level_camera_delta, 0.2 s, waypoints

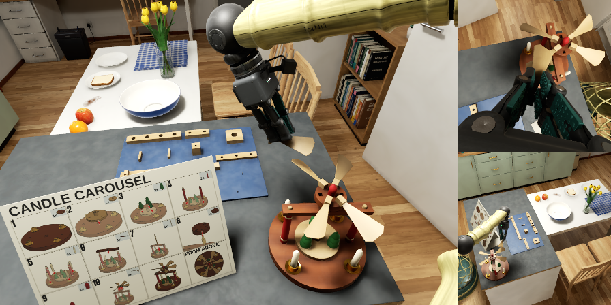R 96 397 486, 44 87 -21, -43 0 -90, 11. Base. Camera 698, -2 69 73, 100 4 0

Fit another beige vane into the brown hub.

R543493471499485500497 B500500500
